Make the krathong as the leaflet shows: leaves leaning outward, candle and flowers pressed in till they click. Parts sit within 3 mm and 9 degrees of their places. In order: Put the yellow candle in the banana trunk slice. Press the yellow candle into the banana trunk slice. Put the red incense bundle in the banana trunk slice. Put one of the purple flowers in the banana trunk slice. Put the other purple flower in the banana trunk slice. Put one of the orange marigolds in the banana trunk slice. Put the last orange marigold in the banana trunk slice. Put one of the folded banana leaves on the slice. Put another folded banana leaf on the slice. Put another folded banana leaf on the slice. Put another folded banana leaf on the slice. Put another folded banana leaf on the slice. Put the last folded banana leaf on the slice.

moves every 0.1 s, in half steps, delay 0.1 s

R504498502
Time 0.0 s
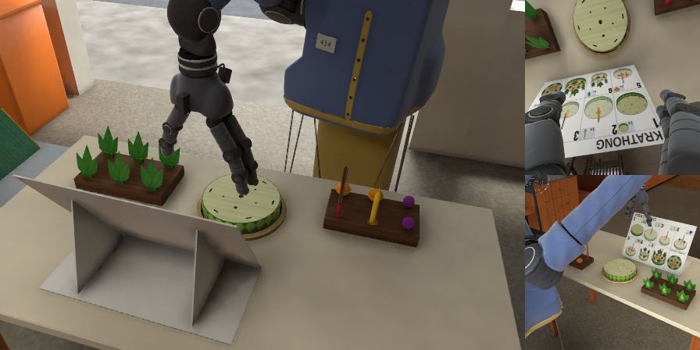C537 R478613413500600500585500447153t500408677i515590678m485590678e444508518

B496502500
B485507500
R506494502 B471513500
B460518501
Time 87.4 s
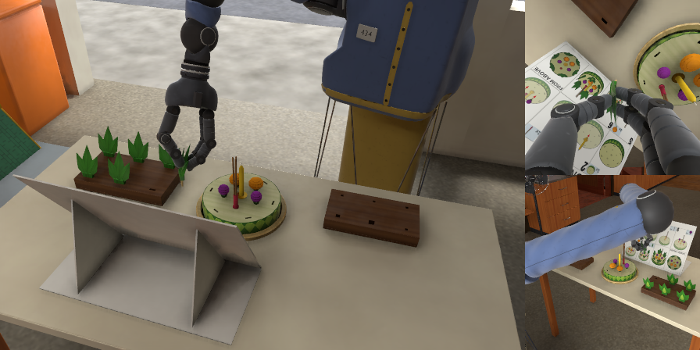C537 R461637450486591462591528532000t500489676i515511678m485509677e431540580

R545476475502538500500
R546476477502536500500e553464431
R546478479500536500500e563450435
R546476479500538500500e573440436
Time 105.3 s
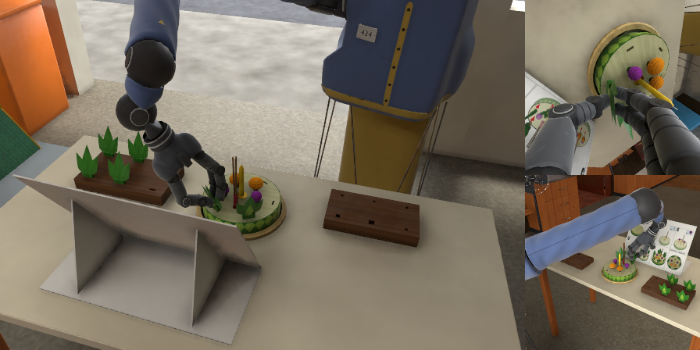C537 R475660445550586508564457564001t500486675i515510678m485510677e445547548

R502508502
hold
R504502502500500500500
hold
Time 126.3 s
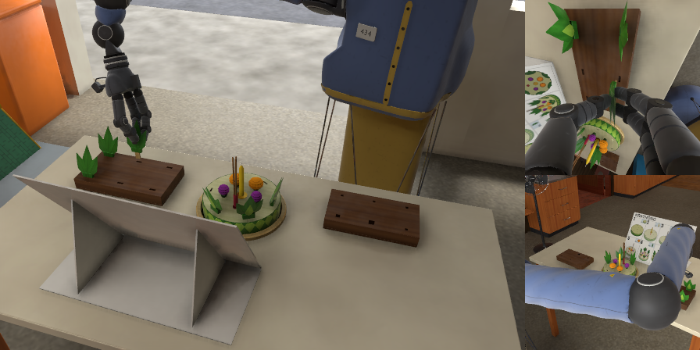C537 R420655502521591463527530591000t500488676i515510678m485508677e418565642

R514486498500496500500
R530476493500492500500
R556474485502488500500e502482478
R578482478502482500500e501478464
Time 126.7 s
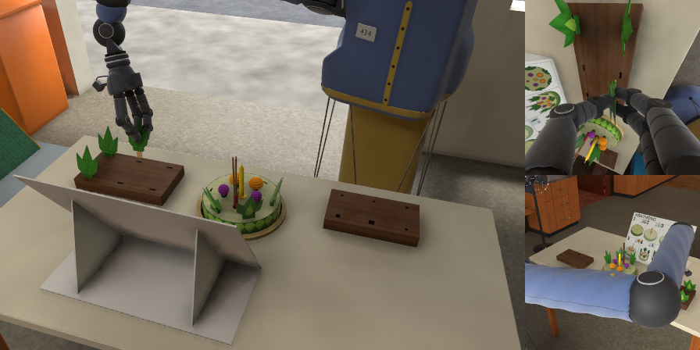C537 R422653501522591464525530592000t500488676i515510678m485509678e418564641

R593488474502476500500e501480452
R603490472502474500500e503476444
R605494472504474500500
R607492472504474500500
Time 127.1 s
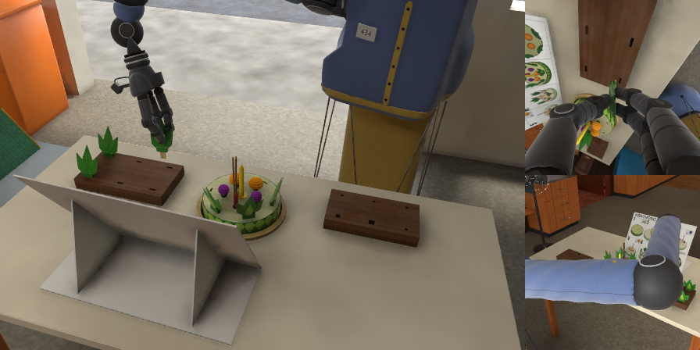C537 R441651496527591470510529595000t500488676i515510678m485509678e418558632

R609494470502474500500t500518492i500484493m500487494
R607494472502474500500t500516492i500485493m500488494e509478432
R605494472502474502500e512474426
R601494472502474502500t500519491i500483492m500486494e514476426
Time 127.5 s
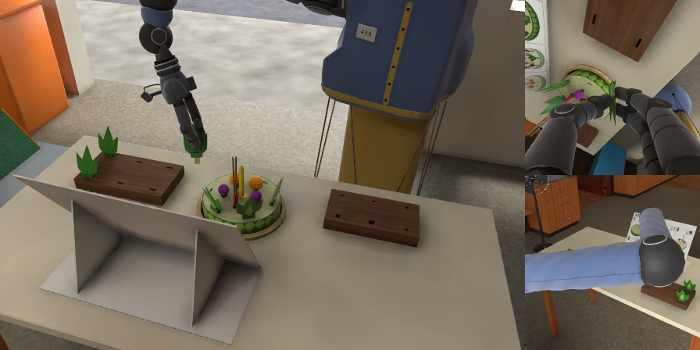C537 R463650489531592478491526596000t500488676i515510678m485508678e420553616

R592498476502478500500t500518492i500484493m500488495
R572502480502482500500t500516492i500485493
R546510489
R524516495500496498500t500515493m500489495
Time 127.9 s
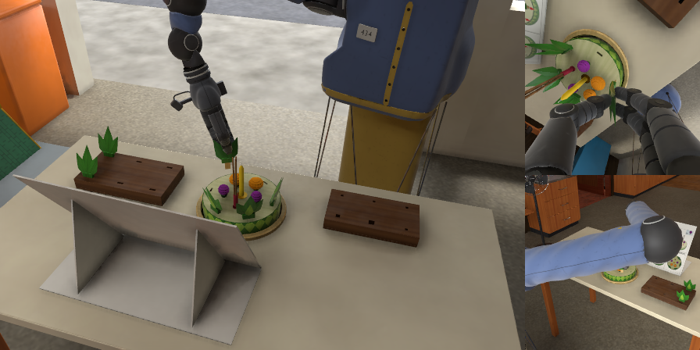C537 R482650484533593485475524594000t500488676i515510678m485509678e423548601

R508510500t500516492m500488495
Rt500515493m500489495
hold
hold
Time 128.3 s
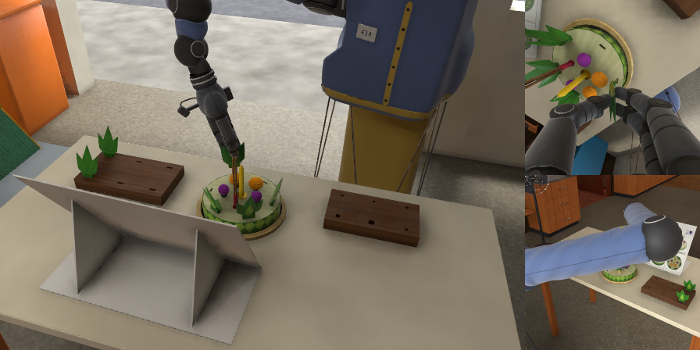C537 R485653483534593485473525593000t500488676i515510678m485509678e423550599

R506500500504500500500
R508504500506500500500
R506508500506500500500
R504512502
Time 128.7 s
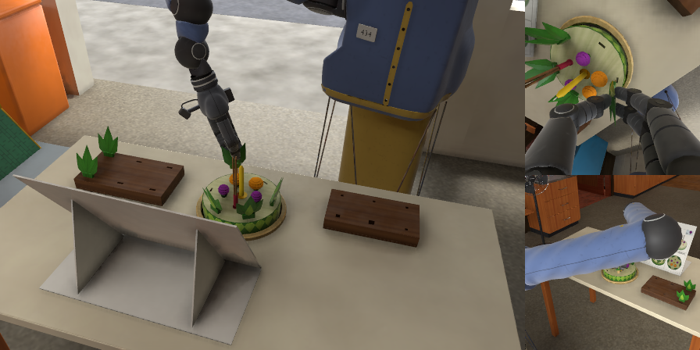C537 R486654483534593488473522594000t500488676i515510678m485509678e423549597

R502514502
R502516502
R502516502
R504516500
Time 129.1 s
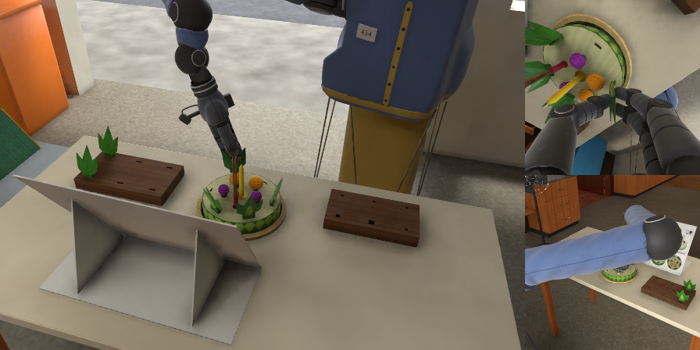C537 R486658483535593489473521594000t500488676i515510678m485509678e423551595

R504518500e496508500
R504516500
R504508502
hold
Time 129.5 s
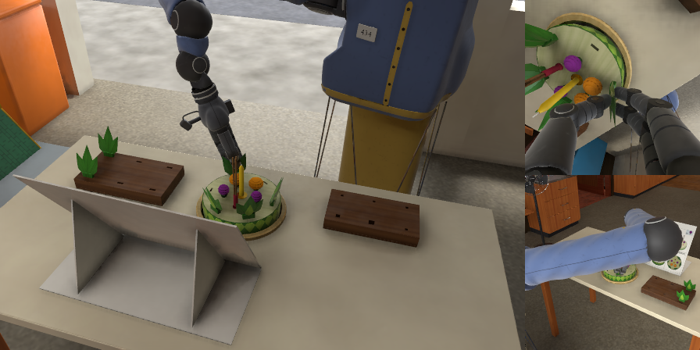C537 R486661483534593489473521594000t500488676i515510678m485509678e423552594

Rt500518492i500484493m500488495
Rt500520490i500482491m500486493
Rt500516493i500486494m500488495
Rt500505498i500495498m500496498
R502498500t500499500i500501500m500501500
Rt500498500i500502500m500502500
Rt500497500i500503500m500503500
Rt500496500i500504500m500504500
